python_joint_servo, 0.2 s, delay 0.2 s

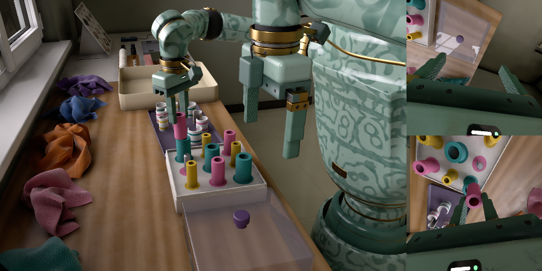R joints 117 30 -89 89 -122 121 -102, 567 -145 180, -1 -2 -100, 86 50 -2, 30. L joints 141 41 -99 91 163 -130 98, 528 229 309, 0 0 -100, 0 100 0, 110. Torso joints 181. Base. Camera 774 638 552, -29 -83 -47, -94 34 -2
right.servo_j([2.043, 0.527, -1.555, 1.555, -2.126, 2.106, -1.779])
right.gripper.move(0.030)
left.servo_j([2.460, 0.721, -1.732, 1.586, 2.850, -2.269, 1.705])
left.gripper.move(0.110)
torso.move(0.181)
base.move(0.000, 0.000, 0.000)

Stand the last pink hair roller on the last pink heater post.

right.servo_j([2.038, 0.435, -1.555, 1.466, -2.126, 2.089, -1.767])
right.gripper.move(0.025)
